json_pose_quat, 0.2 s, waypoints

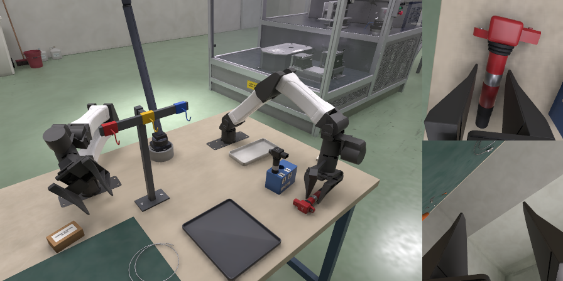R 270 -309 963, 97 5 -25, 7 88 47, 75. L 537 277 872, 12 -21 -97, -98 -17 -8, 38. Camera 920 -380 1493, -71 49 -51, 57 82 -1
{"right": {"position": [0.270, -0.309, 0.963], "rotation": [0.589, 0.175, 0.771, 0.169], "gripper": 0.075}, "left": {"position": [0.537, 0.277, 0.872], "rotation": [0.041, 0.755, -0.645, 0.112], "gripper": 0.038}}

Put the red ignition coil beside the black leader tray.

{"left": {"position": [0.539, 0.277, 0.865], "rotation": [0.040, 0.756, -0.643, 0.113]}}
